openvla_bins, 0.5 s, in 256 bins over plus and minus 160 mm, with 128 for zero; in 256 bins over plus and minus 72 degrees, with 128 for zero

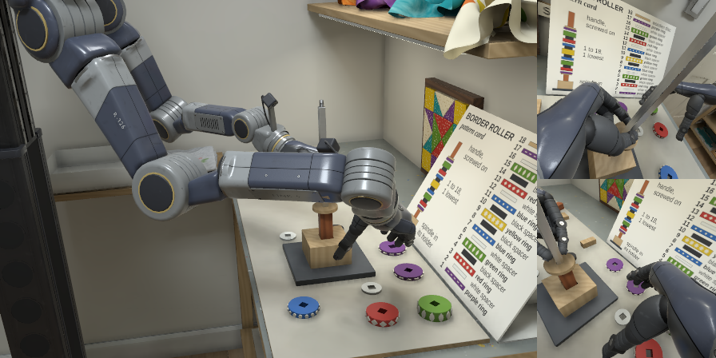R 163 107 923, -24 70 67, 79 -26 55, 96, tips 15 -12 123, 21 106 124, 4 106 125, -13 107 122, -28 104 102. L 105 26 1023, 12 77 -63, -99 7 -11, 1, tips 15 -35 124, 16 -57 125, 7 -45 63, -10 -43 56, -22 -42 51. Base. Camera 544, -5 -93 -35

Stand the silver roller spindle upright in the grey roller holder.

128 128 128 128 128 128 255 128 128 128 128 128 128 128 128 128 128 128 128 128 128 128 130 150 136 128 128 128 0 128 128 128 128 128 128 128 128 128 128 128 128 128 128 128 128 128 128
